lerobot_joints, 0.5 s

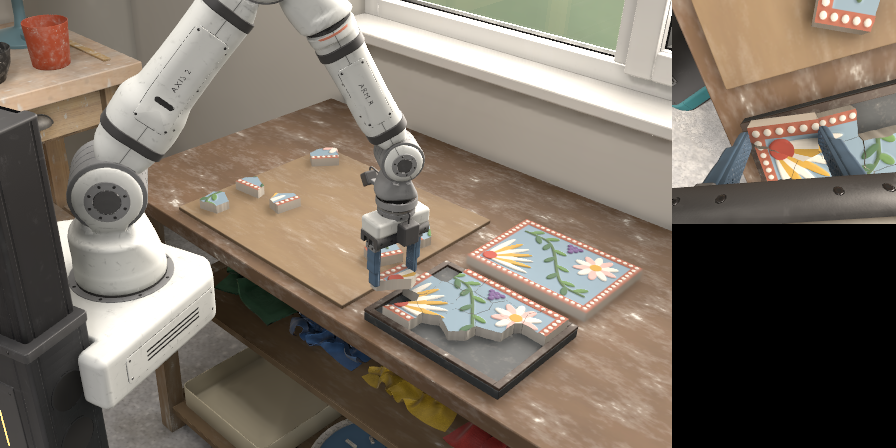R joints 50 32 120 1 28 -114, 353 -344 81, 1 0 -100, 89 -45 1, 70. Torso joints 527. Base. Camera -742 -825 873, 76 41 -51, 48 -88 1
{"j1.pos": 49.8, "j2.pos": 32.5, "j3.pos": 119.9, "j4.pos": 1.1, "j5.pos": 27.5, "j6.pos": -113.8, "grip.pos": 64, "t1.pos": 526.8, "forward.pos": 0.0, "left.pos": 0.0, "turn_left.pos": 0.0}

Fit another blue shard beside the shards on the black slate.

{"j1.pos": 52.2, "j2.pos": 33.6, "j3.pos": 119.7, "j4.pos": 0.4, "j5.pos": 26.9, "j6.pos": -122.9, "grip.pos": 54, "t1.pos": 526.8, "forward.pos": 0.0, "left.pos": 0.0, "turn_left.pos": 0.0}
